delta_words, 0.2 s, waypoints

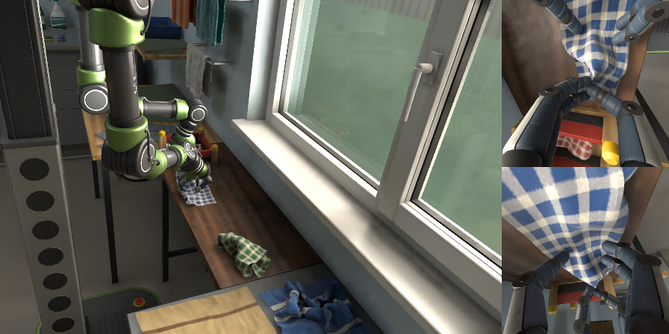R -137 801 1271, -17 86 48, -96 -4 -28, 47, tips 0 -33 146, 12 32 146, -12 31 147. L -162 762 1349, 23 97 7, -93 25 -28, 0, tips 0 10 143, 12 0 145, -12 1 144. Base. Camera 822, 5 48 88, 99 -10 0

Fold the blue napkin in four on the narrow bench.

R down 5 near 3 tipright 1 close 1t500500500i500499501m500500500 L right 0 open 1t500475485i500522487m500518489 B500500500
